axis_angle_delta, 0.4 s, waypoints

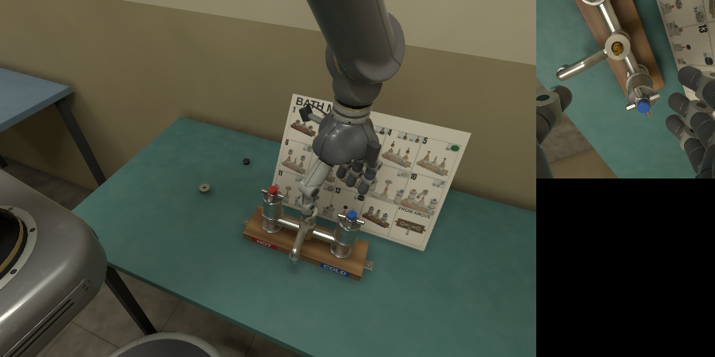R 502 -278 217, -1 -1 -100, 93 -36 0, 104, tips 0 -70 176, 30 62 178, 0 57 178, -30 60 178. Camera 72 -367 661, 62 34 -70, 49 -87 1

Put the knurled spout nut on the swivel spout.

position: -1.0 5.9 0.1; rotation: 0.02 0.03 1.00 5.7; gripper: 7.3; thumb: 0.0 1.4 0.0; index: 0.0 -1.8 0.0; middle: 0.0 -1.9 0.0; ring: 0.0 -1.9 0.0
